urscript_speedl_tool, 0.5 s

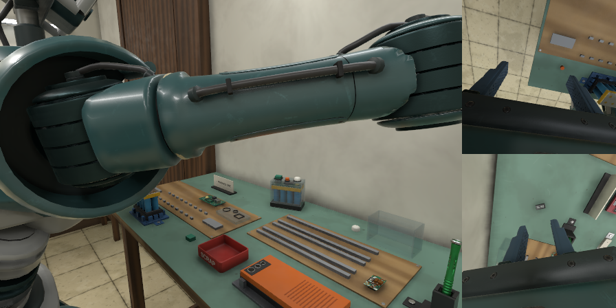R 444 186 392, 5 100 -1, -34 0 -94, 38. L -365 194 1015, 0 100 0, 64 1 -77, 96. Base. Camera 347, -1 21 98, 100 3 0

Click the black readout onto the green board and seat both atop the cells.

speedl(in_tool([0.001, 0.004, 0.198, 0.02, 0.25, 0.00]), a=5) # right
rq_move(167) # right
speedl(in_tool([0.000, 0.000, 0.000, 0.00, 0.00, 0.00]), a=5) # left
rq_move(33) # left
set_base([0.000, 0.000, 0.000])
